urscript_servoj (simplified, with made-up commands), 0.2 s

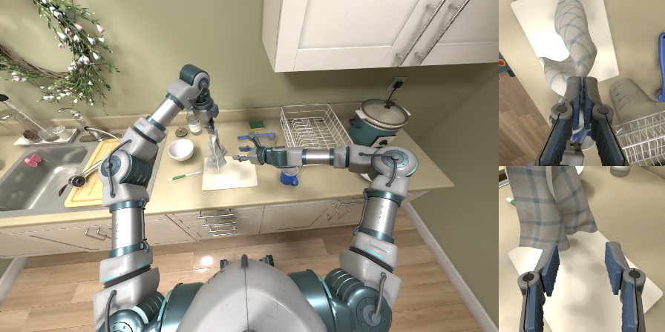R joints 114 37 -121 109 -138 13 64, 571 -2 1099, 53 71 -46, 81 -59 1, 46. L joints 108 16 -79 58 -88 106 114, 606 103 1216, 11 -3 -99, 93 -35 11, 2. Torso joints 388. Base. Head -5 54. Camera 77 -7 1682, 58 -5 -81, -9 -100 0
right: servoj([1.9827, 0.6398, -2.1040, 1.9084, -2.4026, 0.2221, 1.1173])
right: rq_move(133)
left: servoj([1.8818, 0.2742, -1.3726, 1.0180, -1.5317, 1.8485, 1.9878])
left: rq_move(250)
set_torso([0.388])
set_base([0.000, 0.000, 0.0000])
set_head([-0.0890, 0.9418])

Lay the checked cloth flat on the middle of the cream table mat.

right: servoj([1.9340, 0.6542, -2.0377, 1.9385, -2.4408, 0.3163, 1.1468])
right: rq_move(154)
left: servoj([1.8829, 0.2711, -1.3763, 1.0197, -1.5382, 1.8411, 2.1036])
left: rq_move(251)
set_base([0.000, 0.000, 0.0001])
